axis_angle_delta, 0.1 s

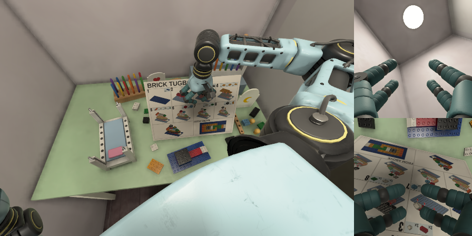R 360 -310 232, 1 0 -100, 25 97 0, 18, tips 19 -17 109, 19 17 109, -19 17 109, -19 -17 109. L 294 215 490, 14 -27 95, -2 -96 -27, 46, tips 19 31 131, 19 -32 131, -19 -31 131, -19 31 131. Base. Head -34 57. Camera 109 -39 659, 44 -31 -84, -57 -82 0

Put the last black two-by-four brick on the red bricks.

right position: -2.7 -6.5 1.4; rotation: -0.03 0.03 -1.00 5.8; gripper: 1.8; thumb: 0.0 0.0 0.0; index: 0.0 -0.1 0.1; middle: 0.0 0.0 0.0; ring: 0.0 0.0 0.0
left position: 0.0 0.0 0.0; gripper: 4.6; thumb: 0.0 0.1 -0.1; index: 0.0 0.0 0.0; middle: 0.0 0.0 0.0; ring: 0.0 0.0 0.0
base: 0.0 0.0 0.0
